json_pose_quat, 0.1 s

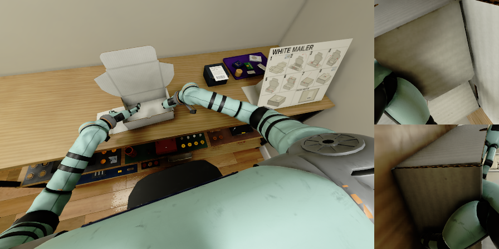R 506 -55 866, 56 -1 -83, -1 100 -1, 5, tips 9 22 103, 17 39 103, 3 40 104. L 526 158 898, 91 1 -41, -1 100 0, 81, tips 12 28 92, 18 -106 93, 3 -109 92. Base. Head -17 58. Camera 86 -19 1417, 45 -16 -88, -30 -95 2
{"right": {"position": [0.506, -0.055, 0.866], "rotation": [0.293, -0.005, 0.956, -0.004], "gripper": 0.005, "thumb": [0.009, 0.022, 0.103], "index": [0.017, 0.039, 0.103], "middle": [0.003, 0.040, 0.104]}, "left": {"position": [0.526, 0.158, 0.898], "rotation": [0.542, -0.005, 0.841, 0.004], "gripper": 0.081, "thumb": [0.012, 0.028, 0.092], "index": [0.018, -0.106, 0.093], "middle": [0.003, -0.109, 0.092]}, "base": [0.000, 0.000, 0.000], "head": [-0.302, 1.020]}

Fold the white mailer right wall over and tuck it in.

{"right": {"position": [0.506, -0.057, 0.851], "rotation": [0.308, -0.005, 0.951, -0.002], "gripper": 0.000, "thumb": [0.014, 0.035, 0.100], "index": [0.017, 0.034, 0.100], "middle": [0.004, 0.036, 0.102]}, "left": {"position": [0.528, 0.157, 0.897], "rotation": [0.544, -0.005, 0.839, 0.004], "thumb": [0.013, 0.031, 0.089], "index": [0.018, -0.110, 0.090], "middle": [0.003, -0.110, 0.092]}}
